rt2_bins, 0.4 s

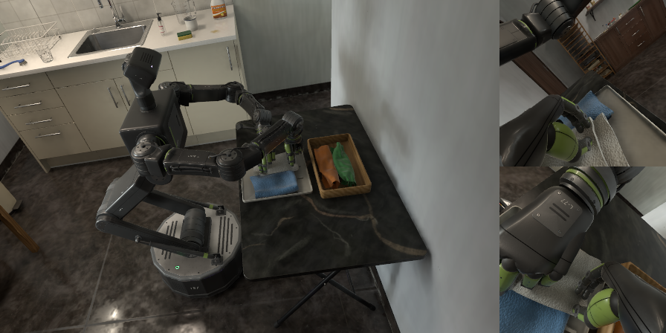R 556 -81 52, 0 -37 -93, 1 93 -37, 13, tips 15 33 125, 24 61 125, 6 61 125, -10 40 66, -21 39 59. L 438 -89 39, 0 -37 -93, 0 93 -37, 12, tips 15 -34 124, 24 -61 125, 6 -61 125, -10 -40 66, -22 -39 59. Base. Camera 525 -1177 1029, -10 74 -66, 99 0 -15

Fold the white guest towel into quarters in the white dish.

0 128 128 128 128 128 128 221 128 128 128 128 128 128 128 128 128 128 128 128 128 128 128 128 128 128 128 128 128 254 129 119 125 127 132 127 128 131 127 128 128 125 128 128 126 128 128 128
